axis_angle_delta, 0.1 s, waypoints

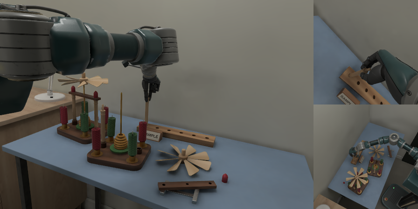R 705 108 967, 0 0 -100, 87 49 0, 8, tips 15 33 124, 24 55 126, 6 57 125, -10 42 56, -22 42 51. Base. Camera -104 -580 1248, 76 59 -28, 62 -78 6

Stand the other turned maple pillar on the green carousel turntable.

position: -2.9 -4.4 4.2; rotation: -0.35 0.93 0.08 0.1; gripper: 0.0; thumb: 0.1 1.4 -0.4; index: -0.2 -0.7 -0.3; middle: 0.0 -0.7 -0.3; ring: 0.0 -0.1 0.1; little: 0.1 -0.1 0.1
base: 0.0 0.0 0.0
